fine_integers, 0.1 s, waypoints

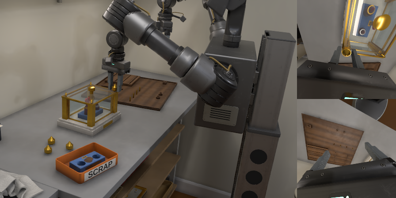R 366 -286 1082, 0 0 -100, -46 89 0, 110. L 490 15 942, 0 0 -100, 97 -25 0, 33. Base. Camera 40 1338 1423, 21 -91 -35, -96 -25 8
36603,-28552,108237,-7458,30504,69,11000,49000,1485,94235,24854,19154,11,3283,0,0,0

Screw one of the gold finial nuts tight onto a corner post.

36591,-28603,108214,-7235,30613,67,11000,48949,1490,94229,17073,26388,-37,3283,1,0,13
